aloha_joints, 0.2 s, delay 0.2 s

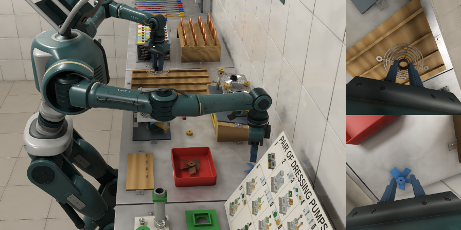R joints 89 26 -89 31 -92 90 -158, 636 -345 60, -1 -1 -100, 29 96 -2, 38. L joints 114 74 -113 119 -84 88 -94, 376 329 92, -1 1 -100, -66 75 1, 27. Torso joints 354. Base. Camera 223 -1543 942, 10 86 -51, 99 -12 0
[1.991, 1.288, -1.975, 2.085, -1.472, 1.529, -1.647, 0.24, 1.546, 0.460, -1.551, 0.547, -1.603, 1.565, -2.763, 0.34, 0.354, 0.000, 0.000, 0.000]

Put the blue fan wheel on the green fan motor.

[1.991, 1.288, -1.975, 2.084, -1.472, 1.529, -1.647, 0.00, 1.547, 0.432, -1.552, 0.478, -1.606, 1.560, -2.804, 0.34, 0.354, 0.000, 0.000, 0.000]
